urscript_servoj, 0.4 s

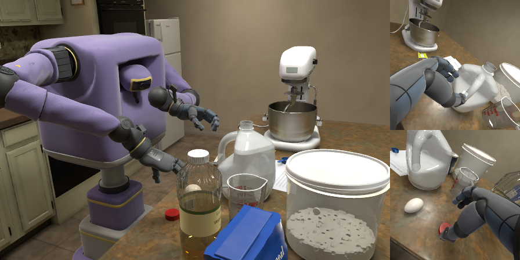R joints 95 69 -123 117 -141 32 -101, 454 -290 1021, 2 26 -97, 100 6 3, 65, tips 17 0 106, 26 80 107, 7 80 107. L joints 50 -2 -75 101 -17 -106 155, 477 -69 1116, 72 -50 -48, -49 -86 14, 40, tips 17 -12 105, 26 -68 106, 7 -68 106. Torso joints 474. Camera 890 -1024 1451, -41 85 -32, 91 42 -3
servoj([1.6645, 1.1982, -2.1396, 2.0402, -2.4627, 0.5522, -1.7579]) # right
rq_move(53) # right
set_thumb([0.017, 0.000, 0.106]) # right
set_index([0.026, 0.080, 0.107]) # right
set_middle([0.007, 0.080, 0.107]) # right
servoj([0.8652, -0.0333, -1.3154, 1.7635, -0.2894, -1.8419, 2.6967]) # left
rq_move(131) # left
set_thumb([0.017, -0.012, 0.105]) # left
set_index([0.026, -0.068, 0.106]) # left
set_middle([0.007, -0.068, 0.106]) # left
set_torso([0.474])

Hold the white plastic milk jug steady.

servoj([1.6569, 1.2287, -2.1328, 1.9890, -2.2711, 0.5059, -2.1070]) # right
rq_move(54) # right
set_index([0.026, 0.081, 0.107]) # right
set_middle([0.007, 0.081, 0.107]) # right
servoj([0.9242, -0.1449, -1.3741, 1.5551, -0.2295, -1.8949, 2.8520]) # left
rq_move(130) # left
set_thumb([0.017, -0.013, 0.105]) # left
set_index([0.026, -0.068, 0.107]) # left
set_middle([0.007, -0.068, 0.107]) # left
